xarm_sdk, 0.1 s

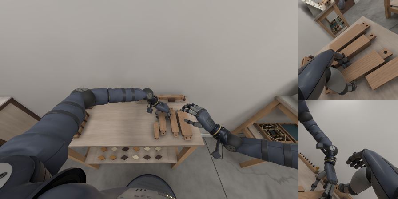R 463 -106 170, 47 73 -50, 27 42 87, 57, tips 15 11 125, 21 83 126, 4 83 125, -12 84 122, -28 86 109. L 523 7 20, -7 -1 -100, -16 99 0, 42, tips 15 -17 124, 24 -75 125, 6 -75 125, -10 -40 66, -22 -39 60. Base. Head 12 47. Camera 128 16 617, 67 14 -73, 21 -98 0
right.set_servo_cartesian([462.9, -105.8, 169.6, 119.9, 0.1, 147.1])
right.set_gripper_position(506)
right.move_thumb(15.4, 10.7, 124.7)
right.move_index(20.7, 83.0, 125.7)
right.move_middle(4.0, 82.8, 125.2)
right.move_ring(-12.3, 83.6, 122.0)
right.move_little(-27.8, 85.8, 109.4)
left.set_servo_cartesian([522.9, 6.6, 20.2, -180.0, -3.9, -170.5])
left.set_gripper_position(376)
left.move_thumb(15.0, -17.4, 124.3)
left.move_index(23.7, -74.9, 125.4)
left.move_middle(6.1, -74.8, 125.4)
left.move_ring(-10.1, -40.0, 66.0)
left.move_little(-21.5, -38.7, 59.6)
base.move(0.0, 0.0, 0.0)
head.move(12.0, 47.0)

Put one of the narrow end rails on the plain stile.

right.set_servo_cartesian([462.9, -105.5, 169.7, 119.9, 0.1, 147.2])
right.set_gripper_position(510)
right.move_thumb(15.4, 10.8, 124.7)
right.move_index(20.7, 83.2, 125.7)
right.move_middle(4.0, 83.7, 125.2)
right.move_ring(-12.2, 83.8, 122.0)
right.move_little(-27.9, 85.8, 109.4)
left.set_servo_cartesian([522.8, 6.8, 20.3, -180.0, -3.9, -170.5])
left.set_gripper_position(310)
left.move_thumb(15.0, -19.0, 124.3)
left.move_index(23.7, -69.8, 125.4)
left.move_middle(6.1, -69.7, 125.4)
left.move_ring(-10.1, -40.1, 65.4)
left.move_little(-21.3, -38.7, 59.7)
head.move(12.1, 47.0)
